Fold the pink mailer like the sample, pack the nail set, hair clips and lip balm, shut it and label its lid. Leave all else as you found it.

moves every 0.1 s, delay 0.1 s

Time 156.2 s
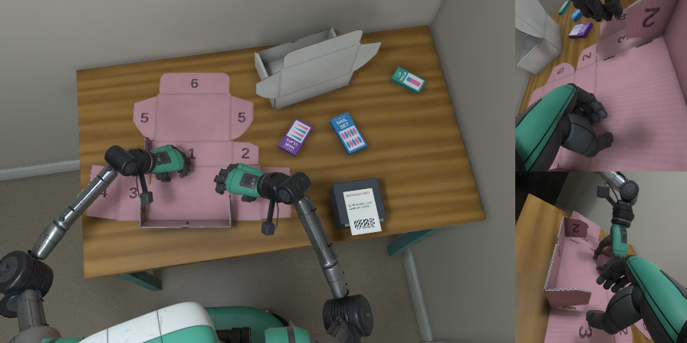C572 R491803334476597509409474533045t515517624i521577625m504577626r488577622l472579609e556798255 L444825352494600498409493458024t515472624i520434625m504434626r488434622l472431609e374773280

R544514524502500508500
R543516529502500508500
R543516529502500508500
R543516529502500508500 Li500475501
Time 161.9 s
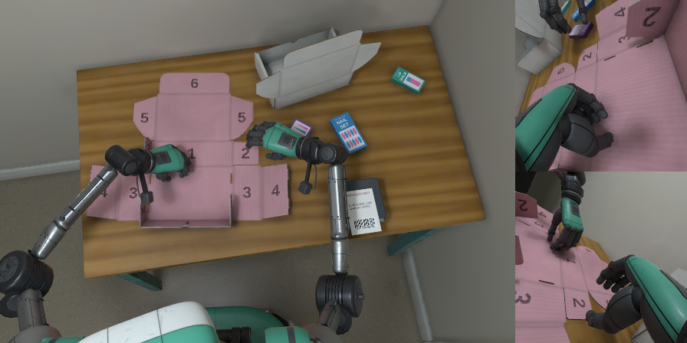C572 R501810369458589519419454537045t516517624i521577625m504577626r488577622l472579609e545793273 L444825352494600498409493458023t515472624i521435625m504434626r488434622l472431609e374774280

R495509510
hold
hold
R498516504500501500500
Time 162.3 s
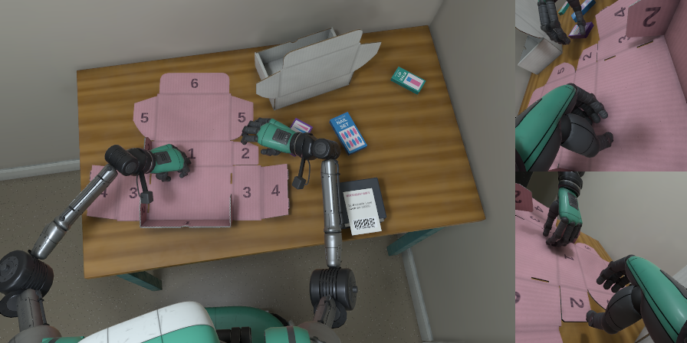C572 R500811371458589519420454537045t515517624i521577625m504577626r488577622l472579609e544792274 L444825352494600498410493458023t515472624i521435625m504434625r488434622l472431609e374774280

R496527506
R495527505 Li500476501
R497518504
R499511502 Li500476502
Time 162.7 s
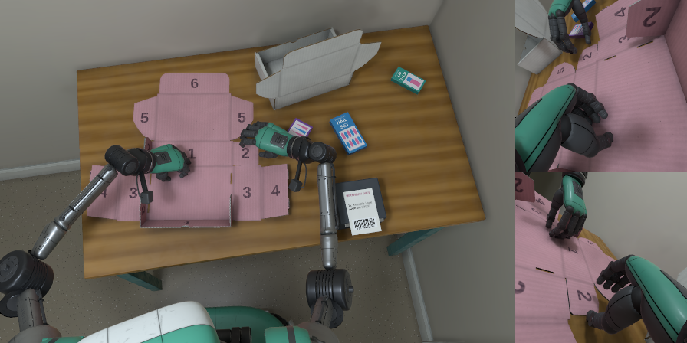C572 R498820372458588520420453538045t515517624i521577625m504577626r488577622l472579609e542793274 L444825352494600497410493458023t515472624i521435625m504434625r488434622l472431609e374774280

hold
Lm500500501
R500505503
hold
R499503503
R497502503t500497501 Li500477503
